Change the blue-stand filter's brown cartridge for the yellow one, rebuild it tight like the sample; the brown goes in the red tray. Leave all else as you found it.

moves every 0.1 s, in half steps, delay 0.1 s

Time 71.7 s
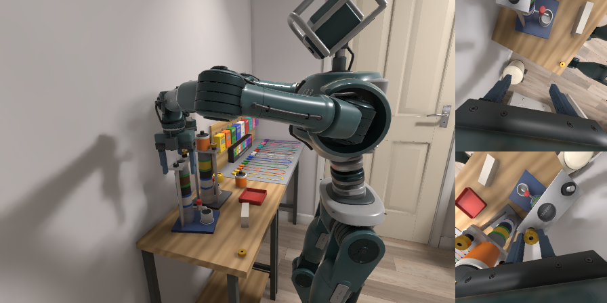C518 R451582493499600500433499426027e514521534 L456577432500600500599500486078e494514368

R500502500502392498500
R500502500502390500500
R500502500502392500500
R500502500502398500500
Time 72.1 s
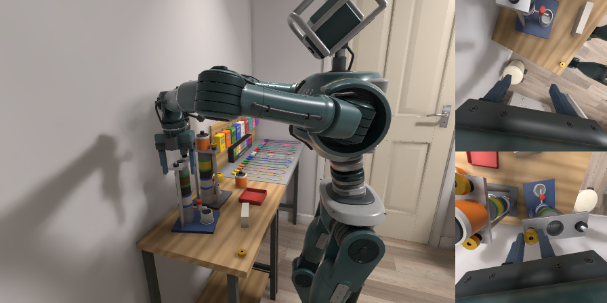C518 R451582493500600499506499400027e514522534 L456577432500600500599500486078e494514368

R500502500502434500500
R500502500502474500500
hold
hold
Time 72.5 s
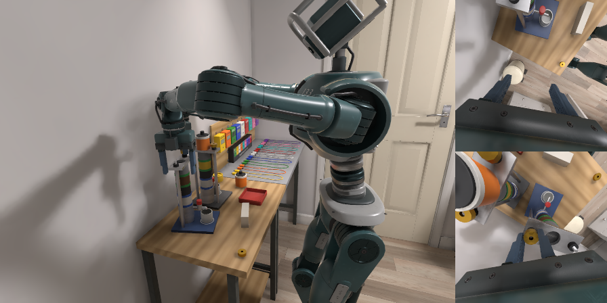C518 R451582493500600499544499410027e514523535 L456577432500600500599500486078e494514368

R500502500502544500512
R500502500502588500500
R500500500500608500500e499488496
R500498500500610502500
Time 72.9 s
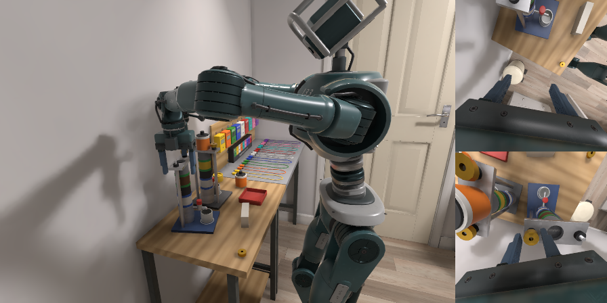C518 R451582493500600500505500400039e514523534 L456577432500600500599500486078e494514368

R500498500500608502500
R500500500500610500500
R498500500500610500500
R500500500500608500500
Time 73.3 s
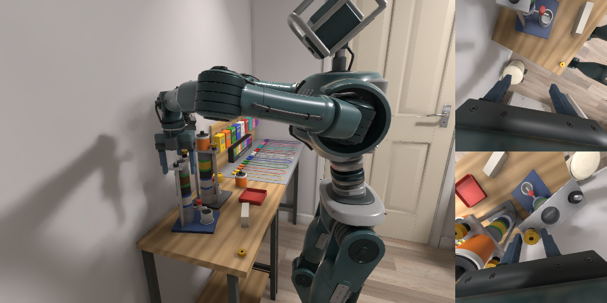C518 R451582493500600500432500427039e514521534 L456577432500600500599500486078e494514368

R500498500498608502500
R500500500498610502500e502484498
R500500500500610500500
R500500498500610500500
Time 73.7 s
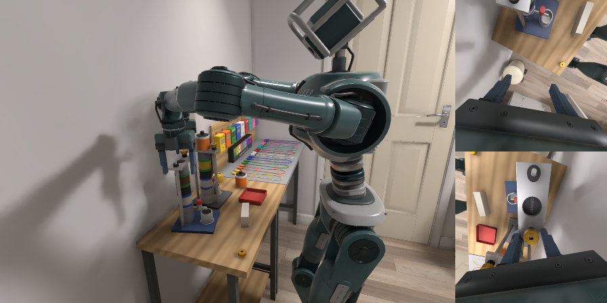C518 R451582493500600500400500497039e515519533 L456577433500600500599500486078e494514368

R500500500498610500500
R500500502498610500500
R500500500500610500500
R500500498500594500479
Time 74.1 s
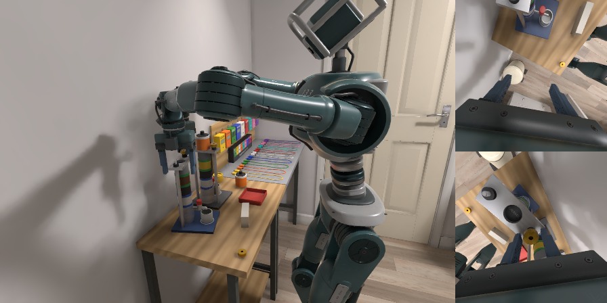C518 R451582493500600500429500570039e515518533 L456577433500600500599500486078e494514368

R500500500500520500500
R500500502500440500500
R500500500500398500500
R500500500500390500500
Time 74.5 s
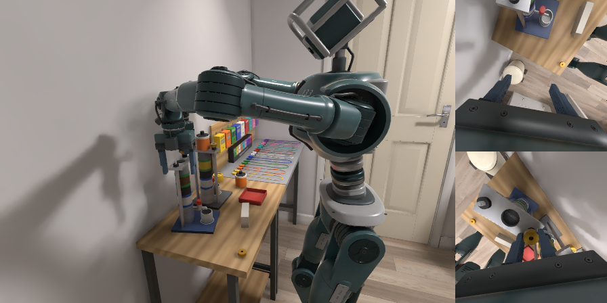C518 R451582493500600500427500568028e515518533 L456577432500600500599500486078e494514368

R500500500500392500500e500502502
R500500500502392500500
R500500500502390500500
R500500500500390500500
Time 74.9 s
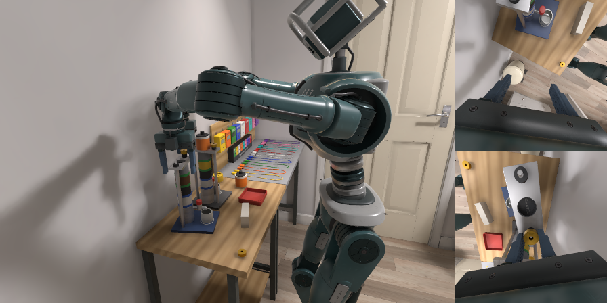C518 R451582493500600500400500496028e515519533 L456577432500600500599500486078e494514368

R500500500500392500500
R500500500500390500500
R500500500500390498500
R500500500502390498500
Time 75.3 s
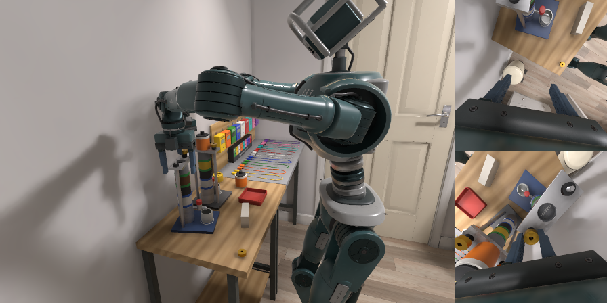C518 R451582493499600500433499426028e514521534 L456577432500600500599500486078e494514368

R500500500502390500500
R500500500502390500500
R500500500502392500500
R500500500502400500500e500498498
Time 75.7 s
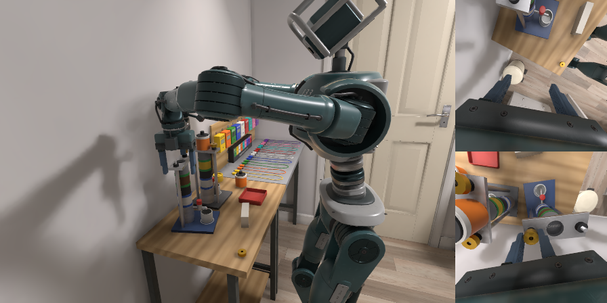C518 R451582493500600500506500400028e514523534 L456577433500600500599500486078e494514368

R500500500500436500500
R500500500500474500500
hold
hold
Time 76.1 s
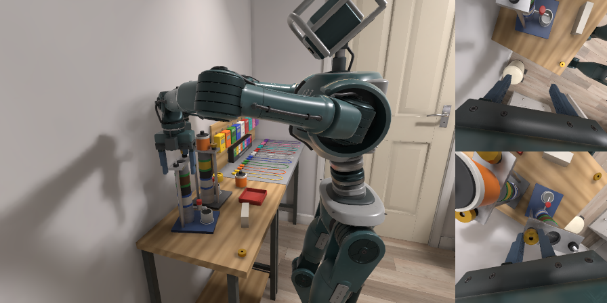C518 R451582493500600500543500410028e514523534 L456577432500600500599500486078e494514368

R500500500500544500511
R500500500500588500500
R500500500500608500500
R500500500500608500500
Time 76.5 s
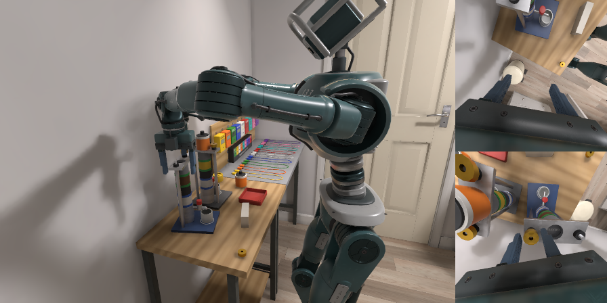C518 R451582493500600500504500400039e514523534 L456577432500600500599500486078e494514368

R500500500500608500500
R500500500500608502500
R500500500500610502500e502490500
R500500500500608500500
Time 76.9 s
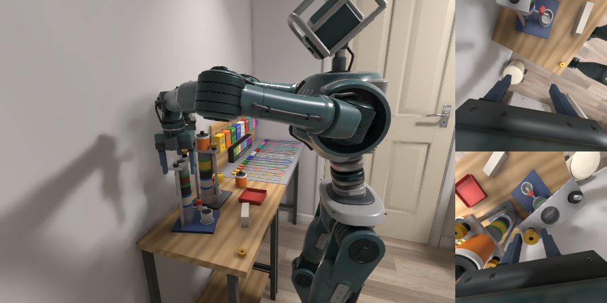C518 R451582493500600500432500427039e514522534 L456577432500600500599500486078e494514368

R500500500498610500500
R500500500498610500500
R500500500500610500500e501488496
R500500500500608500500
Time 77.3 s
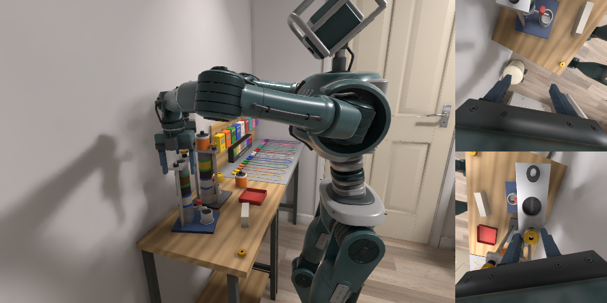C518 R451582493500600500400500498039e515520534 L456577432500600500599500486078e494514368

R500498498500608502500
R500500500500608502500
R500500500500610500500
R500500500498596500479e501486496
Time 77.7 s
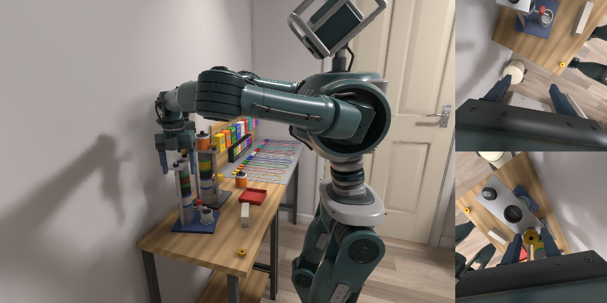C518 R451582493500600500428500569039e515518533 L456577432500600500599500486078e494514368

R500500500500522500500
R500500500500440500500
R500500500500398500500
R500500500500392500500
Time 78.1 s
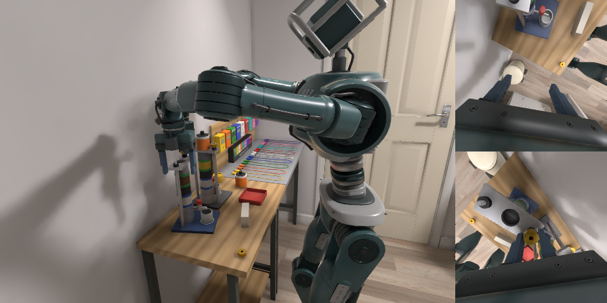C518 R451582493500600500427500569029e515517532 L456577432500600500599500486078e494514368

R500500500500390500500
R500500500500392500500
R500500500502390500500
R500500500502390500500
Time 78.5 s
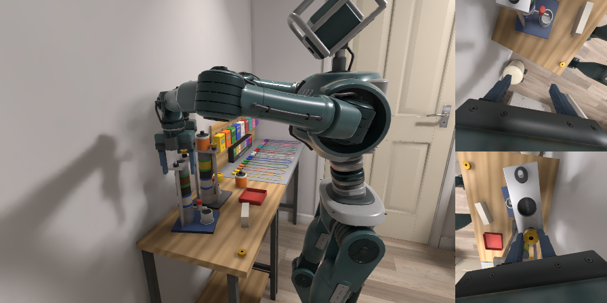C518 R451582493500600500400500496028e515519534 L456577432500600500599500486078e494514368

R500502500502390500500
R500502500502390498500
R500502500502392498500e500502498
R500502500502392498500
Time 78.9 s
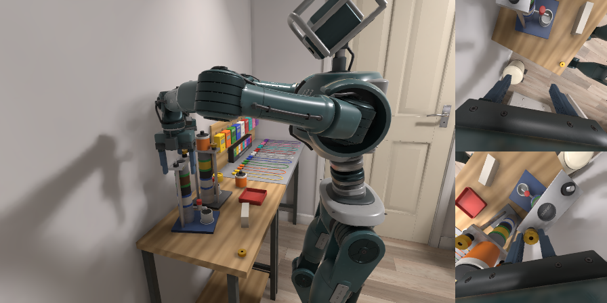C518 R451582493500600500433500426028e514522534 L456577432500600500599500486078e494514368

R500502500502390500500
R500502500502390500500
R500502500502390498500
R500502500502398498500
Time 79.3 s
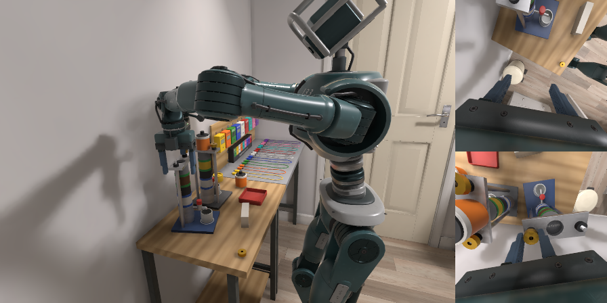C518 R451582493499600500506500400028e514522534 L456577433500600500599500486078e494514368

R500502500502436500500
hold
R500502500500496500500
hold
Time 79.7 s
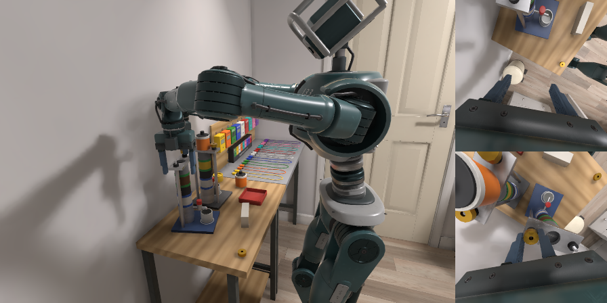C518 R451581493500600500543500410028e514523534 L456577432500600500599500486078e494514368

hold
R500502500500544500510
R500502500500588500500
R500500500500608502500e502488500
R500498500500608502500
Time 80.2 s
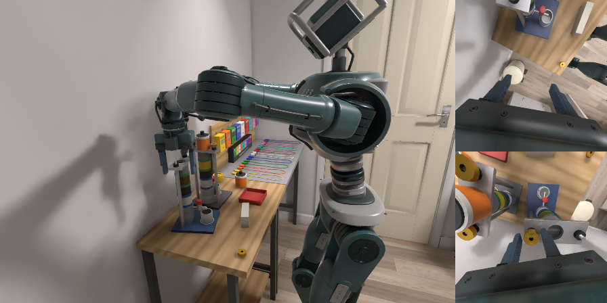C518 R451582493500600500505500400038e514523534 L456577432500600500599500486078e494514368

R500498500500610500500
R500500500498608500500
R500500500498610500500
R500500500500610500500
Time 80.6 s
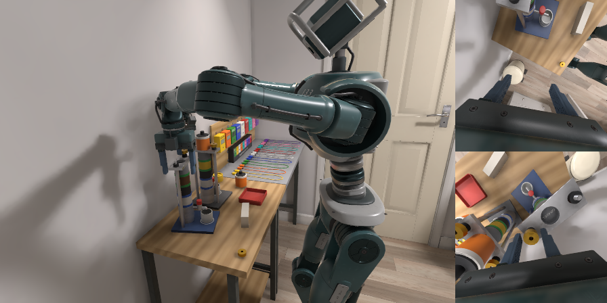C518 R451582493500600500432500427038e514522534 L456577432500600500599500486078e494514368

R500500500500610500500e499488494
R500500500500608502500
R500498500500610502500
R500498500498608500500
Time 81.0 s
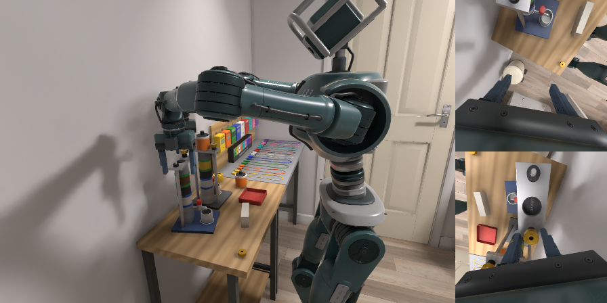C518 R451582493500600500400500497038e515520533 L456577432500600500599500486078e494514368

R500500500498610500500
R500502500500610500500
R500500498500608500500e501484492
R500500498500594500479
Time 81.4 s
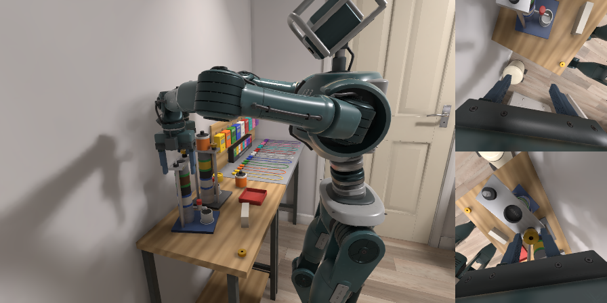C518 R451582493500600500429500570038e515518533 L456577433500600500599500486078e494514368

R500498500500520500500
R500500502500442500500
R500500500500398500500
R500500500500390500500
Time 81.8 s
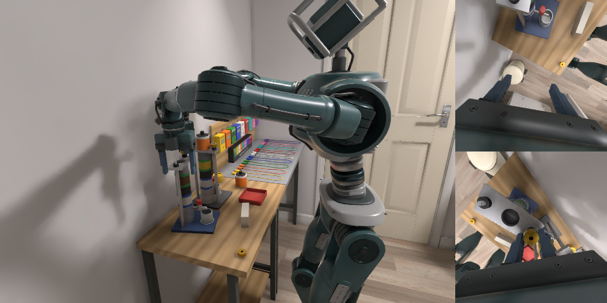C518 R451582493500600500427500569029e515517532 L456577433500600500599500486078e494514368

R500500500500390500500
R500500500500392500500
R500500500500390500500
R500500500502392500500
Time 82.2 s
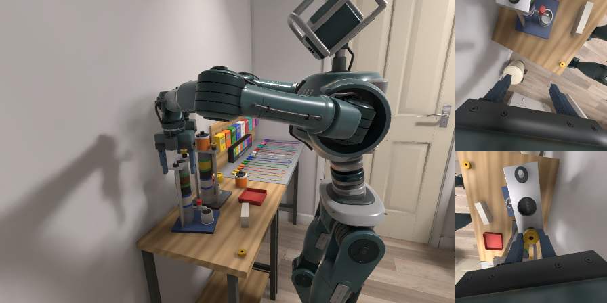C518 R451582493500600500400500496029e515519534 L456577432500600500599500486078e494514368

R500500500502390500500
R500500500502390498500e500504498
R500500500502390498500
R500500500502392500500
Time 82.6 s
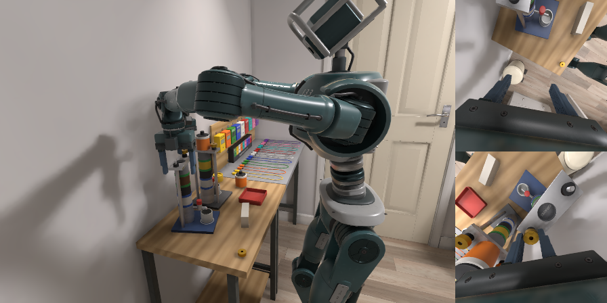C518 R451581493500600500434500425029e514521534 L456577432500600500599500486078e494514368

R500500500502392500500
R500500500502392498500
R500500500502390498500
R500500500502398500500
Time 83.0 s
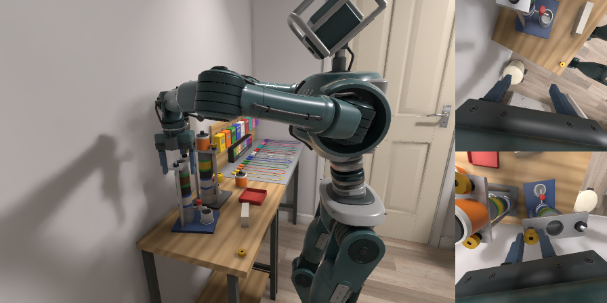C518 R451581493500600500506500400029e514523534 L456577432500600500599500486078e494514368

R500500500502436500500
R500500500502476500500
hold
hold
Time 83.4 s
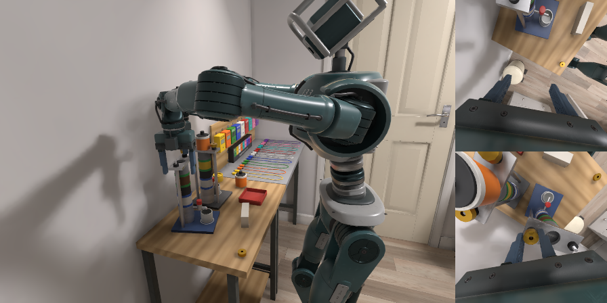C518 R451581493500600500544500410029e514524534 L456577432500600500599500486078e494514368

R500500500500544500510e502490500
R500500500500590502500
R500500500500610502500
R500500500500608500500
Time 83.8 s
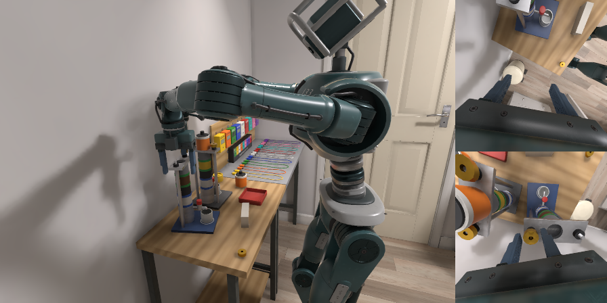C518 R451581493499600500504500400039e514522534 L456577432500600500599500486078e494514368

R500500502500610500500
R500500500500610500500
R500500500500608500500
R500500500498608500500e499488496
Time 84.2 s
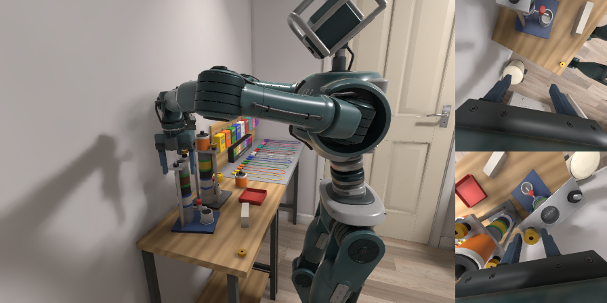C518 R451581493500600500432500427039e514522534 L456577432500600500599500486078e494514368

R500500500498610500500
R500500500500608502500
R500500500500610500500
R500500498500608500500
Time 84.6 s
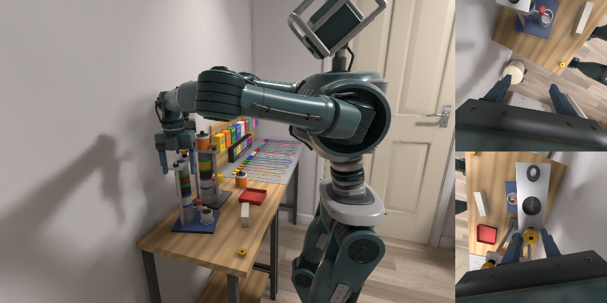C518 R451582493500600500400500498039e515520533 L456577432500600500599500486078e494514368

R500500498500608500500
R500500500500608502500
R500500500500610502500e504484497
R500500500498596500479
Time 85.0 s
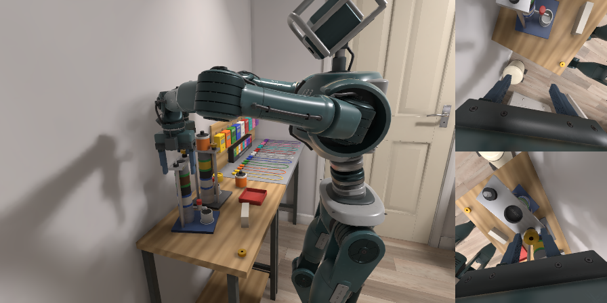C518 R451582493500600500428500569039e515518533 L456577432500600500599500486078e494514368

R500498500498522500500
R500500500500442500500
R500500500502402500500
R500500500502394500500
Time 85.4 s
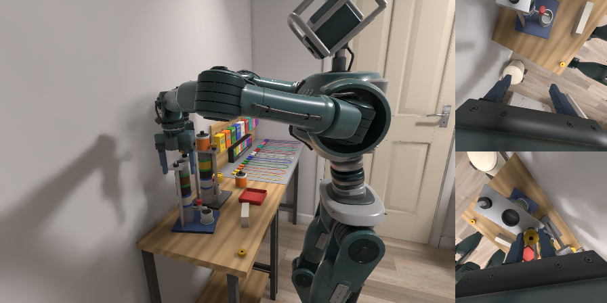C518 R451581493500600500428500569028e515517533 L456577432500600500599500486078e494514368

R500500500500392500500
R500502500500392500500
R500502500502392500500
R500502500502394500500
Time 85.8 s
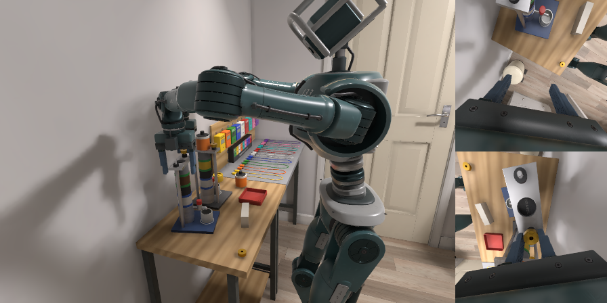C518 R451581493500600500400500498028e515520533 L456577432500600500599500486078e494514368

R500502500500394500500
R500502500500394498500e500504500
R500502502502392498500
R500500500502398500500
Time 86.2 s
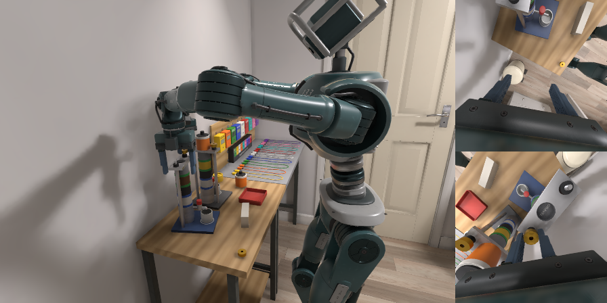C518 R451581493500600500430500428028e514521534 L456577433500600500599500486078e494514368

R500496500500436500500
R500492500500468500500
R500492500500450500500
R500494500500412500500
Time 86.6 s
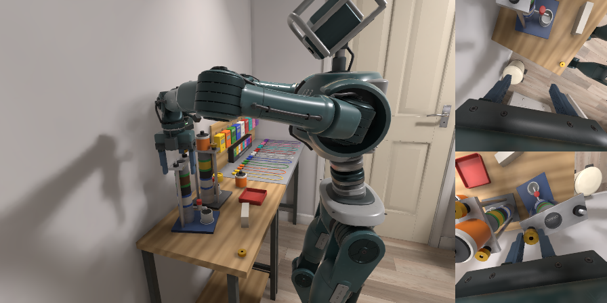C518 R451580493500600500468500405028e514522534 L456577432500600500599500486078e494514368

R500496500500392500500
R500498500500394500500
R500498500502432500500
R500500500502474500500
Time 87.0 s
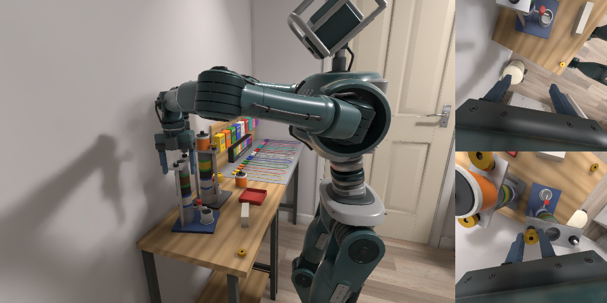C518 R451580493500600500539500408028e514523535 L456577432500600500599500486078e494514368

hold
hold
R500488500500500500500
R502474500
R505464495500504500500
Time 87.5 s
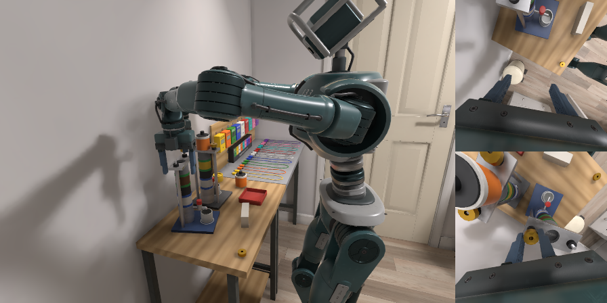C518 R451579493500600500543500410028e514523534 L456577432500600500599500486078e494514368

R512466488500510500500
R527488471500516500500e505484503
R542514454500522500500e505494507
R553540444500526498500e503504506
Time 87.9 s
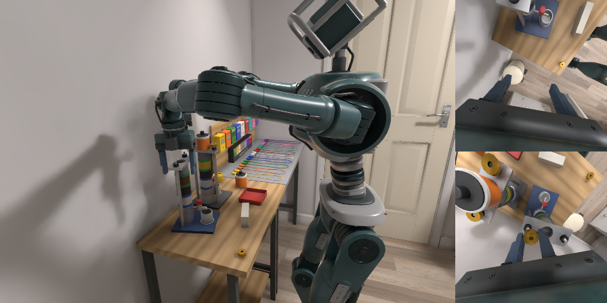C518 R454573490499600500537501407028e515519534 L456577432500600500599500486078e494514368

R554556441498530498500e498510500
R553572444498532500500e496520499
R549578446500534500500
R546584451500534500500
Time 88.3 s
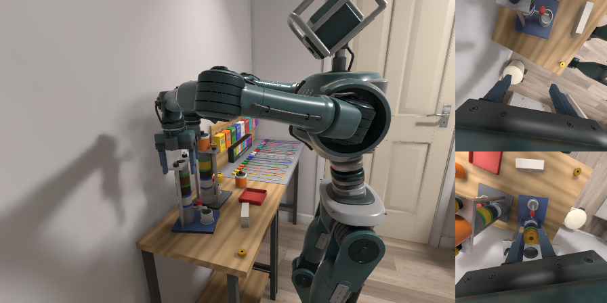C518 R465584478500600500517500401028e515521535 L456577432500600500599500486078e494514368

R542586454500532500500
R539590458498532500500
R536592461498534500500 L498500500
R534592463500534500500 L492502510
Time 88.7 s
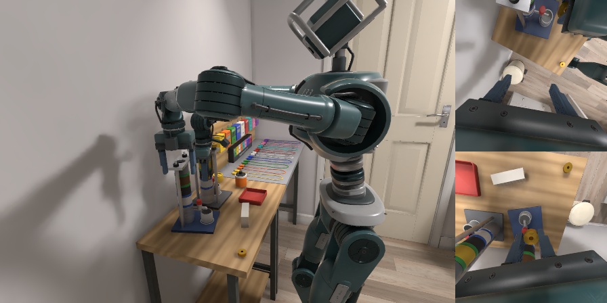C518 R475603468500600500493500400028e512529531 L456577432500600500599500486078e494514368

R532592466500532500500 L484504523
R532596466500532500500 L477506551
R531596468500532500500 L475506576
R529598470500534502500 L477506596
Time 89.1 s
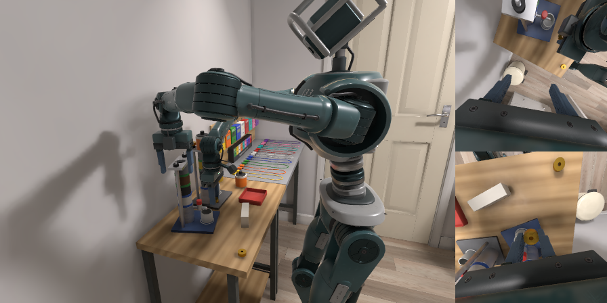C518 R482623460500600500469500405028e511540524 L453577438500600500599500487078e492515374

R526596473498532502500 L481506605
R522590476498530500500 L488506610e495512615
R517580483500526500500 L492504611e503512619
R510558490500518500500 L495504605e511516616
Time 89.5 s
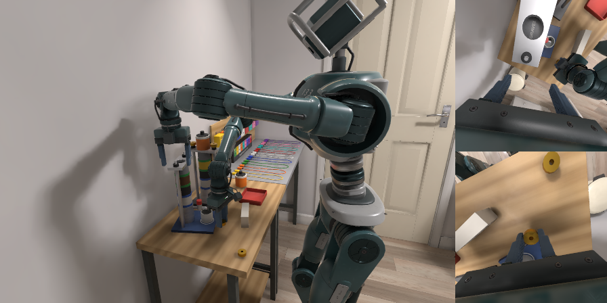C518 R488643454500600500448500415028e511553517 L449579459501600500599499486078e489518396

R503536495 L496504592
R500522500500502502500 L497502564
R500514500 L499502537
R500508500500500500500 L497500517
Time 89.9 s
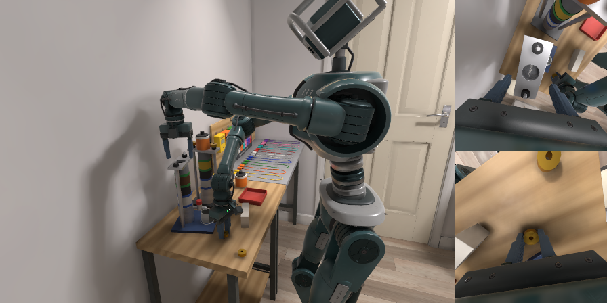C518 R489653453500600500441500420028e513559513 L449579478500600500599500486078e493522417

L497502507500500500500
hold
L498500500
L498500500
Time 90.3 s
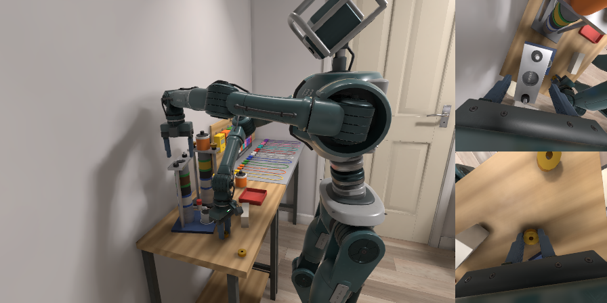C518 R489653453500600500441500420028e513559513 L448580481500600500599500486078e494523421

hold
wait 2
R500506500 L498510500
R500502500500500500522 L498522500
L498544500
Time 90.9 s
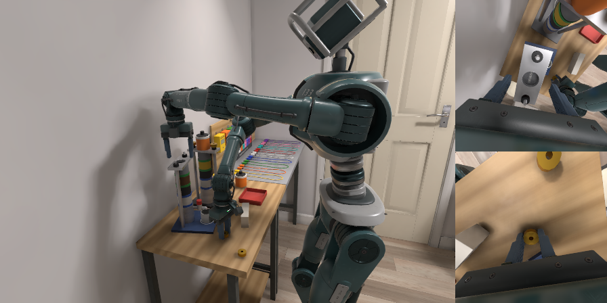C518 R489653453500600500440500420028e513559513 L448581481500600500599500486078e494523421

L498560500
L498570500
L500566502
L500552500
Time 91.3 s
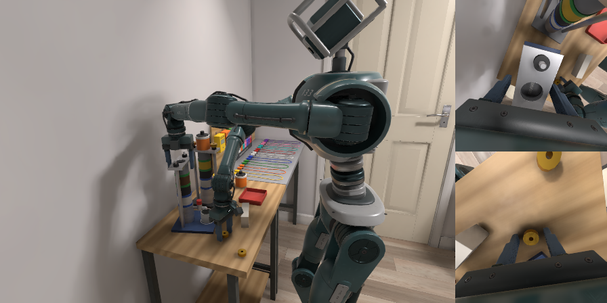C518 R489653453500600500440500420050e513559513 L448593481500600500599500486078e493530421

R500498500 L500532500500500500462e501512504
R500488500 L500514500e500502502
R500474502500502500528 Le500496500
R501452508500510500500
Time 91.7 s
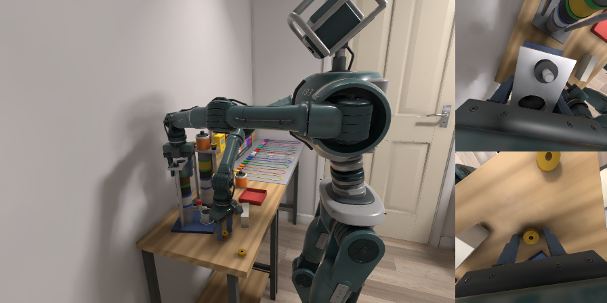C518 R489651453500600500440500420051e513559514 L448599481500600500599500486060e494534422

R503434518500520500500 L500500500
R508426531500528500500e494446546
R512426543500534500500
R513426550500538500500
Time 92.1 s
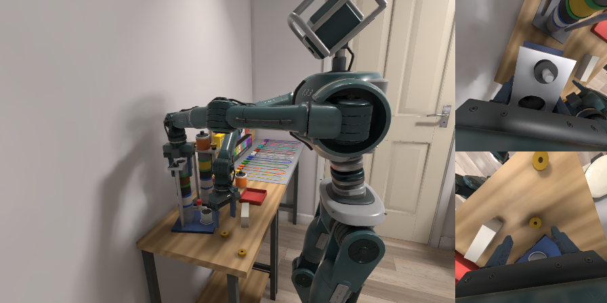C518 R490637458499600500428500430078e511550520 L448599481500600500599500486058e494534422

R512428553500538498500
R512428555500538498500
R514430556500538500500
R514430556500536500500
